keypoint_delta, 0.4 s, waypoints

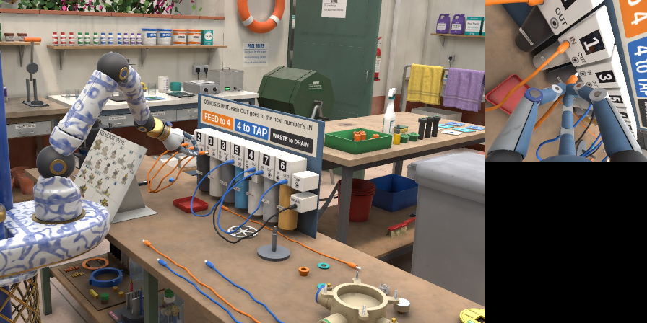R -171 512 2009, 69 55 47, 72 -43 -55, 1, tips 0 -7 146, 5 4 145, -8 8 147. Base. Camera 741, 1 26 97, 100 -4 0

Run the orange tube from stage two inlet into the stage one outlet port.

R511516511494499508489503514t500507496i494496496m510491493 B500500500
